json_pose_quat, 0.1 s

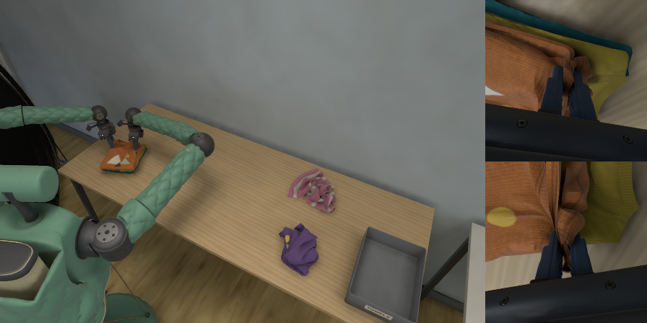R 808 -45 82, -8 14 -99, 99 12 -7, 10. L 808 91 81, -9 -14 -99, 99 4 -9, 9. Base. Camera -534 -767 1332, 71 6 -70, 9 -100 1
{"right": {"position": [0.808, -0.045, 0.082], "rotation": [0.078, -0.663, -0.745, -0.025], "gripper": 0.010}, "left": {"position": [0.808, 0.091, 0.081], "rotation": [0.016, 0.687, 0.722, -0.080], "gripper": 0.009}, "base": [0.000, 0.000, 0.000]}

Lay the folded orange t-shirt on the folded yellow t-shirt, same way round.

{"right": {"position": [0.818, -0.045, 0.070], "rotation": [0.056, -0.663, -0.745, -0.045], "gripper": 0.006}, "left": {"position": [0.818, 0.091, 0.069], "rotation": [0.037, 0.689, 0.721, -0.060], "gripper": 0.006}}
